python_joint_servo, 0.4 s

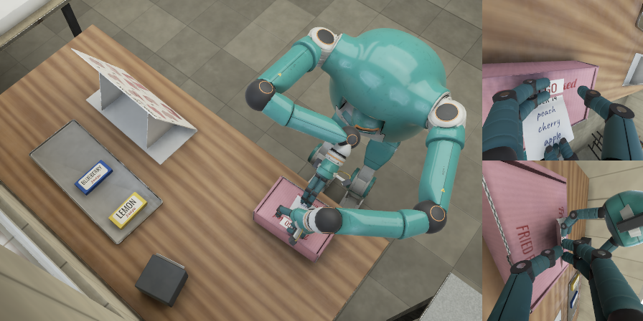R joints 129 35 -92 124 -137 99 -61, 512 28 134, 85 1 -52, 52 1 85, 0, tips 0 -8 145, 12 5 146, -12 5 146. L joints 105 47 -57 77 -79 78 -37, 599 10 110, 1 -49 -87, 1 -87 49, 42, tips 0 32 145, 12 -27 145, -12 -27 145. Torso joints 373. Base. Camera 1057 199 1479, -35 -28 -89, -61 79 -1
right.servo_j([2.247, 0.613, -1.601, 2.169, -2.399, 1.734, -1.067])
right.gripper.move(0.000)
right.move_thumb(0.000, -0.008, 0.145)
right.move_index(0.012, 0.005, 0.146)
right.move_middle(-0.012, 0.005, 0.146)
left.servo_j([1.837, 0.813, -1.001, 1.348, -1.383, 1.357, -0.640])
left.gripper.move(0.042)
left.move_thumb(0.000, 0.032, 0.145)
left.move_index(0.012, -0.027, 0.145)
left.move_middle(-0.012, -0.027, 0.145)
torso.move(0.373)
base.move(0.000, 0.000, 0.000)

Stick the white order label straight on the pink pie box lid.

right.servo_j([2.248, 0.616, -1.600, 2.169, -2.399, 1.732, -1.069])
right.move_thumb(0.000, 0.001, 0.140)
right.move_index(0.012, -0.001, 0.143)
right.move_middle(-0.012, -0.001, 0.143)
left.servo_j([1.815, 0.805, -1.011, 1.346, -1.392, 1.339, -0.648])
left.gripper.move(0.049)
left.move_index(0.012, -0.035, 0.147)
left.move_middle(-0.012, -0.035, 0.147)
